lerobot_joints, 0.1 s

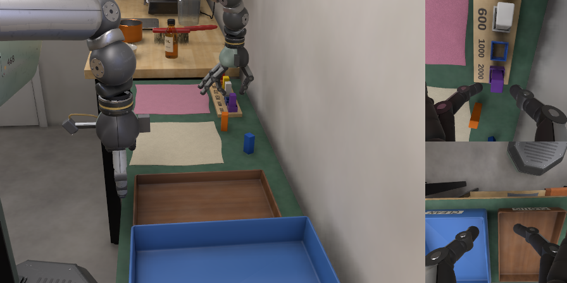R joints 136 55 -129 121 -78 21 45, 451 -309 160, 0 0 -100, -26 97 0, 52, tips 0 -35 145, 23 103 129, 0 34 147, -23 103 129. L joints 111 34 -127 70 -71 24 -43, 643 336 84, 1 1 -100, 98 21 2, 40, tips 0 30 145, 23 -100 131, 0 -28 146, -23 -98 133. Torso joints 712. Base. Camera 667 -1041 664, -5 87 -49, 100 8 3
{"right_j1.pos": 135.6, "right_j2.pos": 54.6, "right_j3.pos": -128.9, "right_j4.pos": 120.6, "right_j5.pos": -77.7, "right_j6.pos": 21.0, "right_j7.pos": 44.8, "right_grip.pos": 41, "right_thumb_x.pos": 0.0, "right_thumb_y.pos": -35.5, "right_thumb_z.pos": 145.3, "right_index_x.pos": 23.0, "right_index_y.pos": 102.8, "right_index_z.pos": 129.0, "right_middle_x.pos": 0.0, "right_middle_y.pos": 33.9, "right_middle_z.pos": 146.6, "right_ring_x.pos": -23.0, "right_ring_y.pos": 102.8, "right_ring_z.pos": 129.0, "left_j1.pos": 110.7, "left_j2.pos": 33.8, "left_j3.pos": -127.0, "left_j4.pos": 70.4, "left_j5.pos": -71.1, "left_j6.pos": 23.5, "left_j7.pos": -42.6, "left_grip.pos": 32, "left_thumb_x.pos": 0.0, "left_thumb_y.pos": 30.1, "left_thumb_z.pos": 144.5, "left_index_x.pos": 23.0, "left_index_y.pos": -100.1, "left_index_z.pos": 131.3, "left_middle_x.pos": 0.0, "left_middle_y.pos": -28.1, "left_middle_z.pos": 146.0, "left_ring_x.pos": -23.0, "left_ring_y.pos": -97.8, "left_ring_z.pos": 132.6, "t1.pos": 712.2, "forward.pos": 0.0, "left.pos": 0.0, "turn_left.pos": 0.0}

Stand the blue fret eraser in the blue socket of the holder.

{"right_j1.pos": 135.6, "right_j2.pos": 54.6, "right_j3.pos": -128.9, "right_j4.pos": 120.5, "right_j5.pos": -77.7, "right_j6.pos": 21.0, "right_j7.pos": 44.7, "right_grip.pos": 41, "right_thumb_x.pos": 0.0, "right_thumb_y.pos": -34.7, "right_thumb_z.pos": 145.0, "right_index_x.pos": 23.0, "right_index_y.pos": 103.0, "right_index_z.pos": 129.3, "right_middle_x.pos": 0.0, "right_middle_y.pos": 33.6, "right_middle_z.pos": 146.7, "right_ring_x.pos": -23.0, "right_ring_y.pos": 103.0, "right_ring_z.pos": 129.3, "left_j1.pos": 111.7, "left_j2.pos": 30.6, "left_j3.pos": -125.1, "left_j4.pos": 68.5, "left_j5.pos": -73.9, "left_j6.pos": 25.4, "left_j7.pos": -39.3, "left_grip.pos": 32, "left_thumb_x.pos": 0.0, "left_thumb_y.pos": 30.5, "left_thumb_z.pos": 144.5, "left_index_x.pos": 23.0, "left_index_y.pos": -102.0, "left_index_z.pos": 130.0, "left_middle_x.pos": 0.0, "left_middle_y.pos": -28.7, "left_middle_z.pos": 145.9, "left_ring_x.pos": -23.0, "left_ring_y.pos": -101.2, "left_ring_z.pos": 129.9, "t1.pos": 712.1, "forward.pos": -0.1, "left.pos": 0.1, "turn_left.pos": 0.0}
